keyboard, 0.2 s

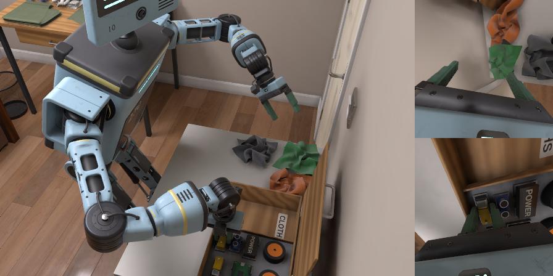R 30 1016 635, 1 100 0, 96 0 -28, 27. L 261 876 1051, 51 71 -49, -51 71 49, 110. Base. Camera 1096, -1 69 73, 100 2 0

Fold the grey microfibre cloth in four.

L> a22 f41 w40 i5 q7 j11
